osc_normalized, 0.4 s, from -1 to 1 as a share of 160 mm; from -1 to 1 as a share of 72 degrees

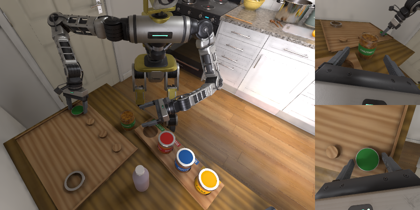R 291 -444 30, 35 -13 -93, -34 -94 0, 81. L 383 -94 74, 10 -96 -27, -99 -11 0, 101. Base. Camera 828 -77 674, -65 8 -76, 7 100 4

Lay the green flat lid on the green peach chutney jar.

[0.001, 0.000, -0.002, 0.000, 0.000, 0.000, -0.13, 0.000, 0.000, 0.000, 0.000, 0.000, 0.000, -0.84, 0.000, 0.000, 0.000]
